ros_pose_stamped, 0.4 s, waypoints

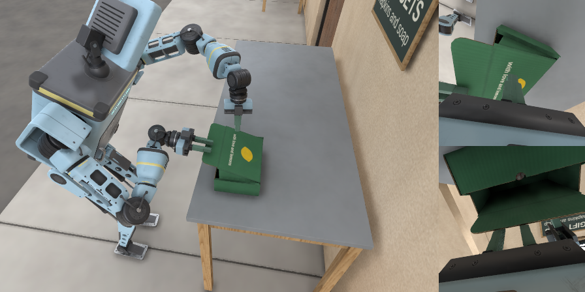R 513 -35 158, 99 0 -11, 0 100 1, 30. L 610 83 166, 4 -25 -97, 99 17 0, 0. Base. Camera 693 -818 973, -12 69 -71, 98 17 0
right_pose: {position: {x: 0.5131, y: -0.0346, z: 0.1581}, orientation: {x: 0.002, y: 0.745, z: 0.002, w: 0.667}}
right_gripper: {position: 0.0303}
left_pose: {position: {x: 0.6095, y: 0.0826, z: 0.1656}, orientation: {x: 0.638, y: 0.759, z: -0.083, w: 0.100}}
left_gripper: {position: 0.0000}
base: {forward: 0.0000, left: 0.0000, turn_left: 0.000}

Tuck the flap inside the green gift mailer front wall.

right_pose: {position: {x: 0.5144, y: -0.0197, z: 0.1576}, orientation: {x: -0.007, y: 0.745, z: 0.010, w: 0.667}}
left_pose: {position: {x: 0.6070, y: 0.0991, z: 0.1659}, orientation: {x: 0.628, y: 0.767, z: -0.082, w: 0.101}}
base: {forward: 0.0000, left: 0.0000, turn_left: -0.025}
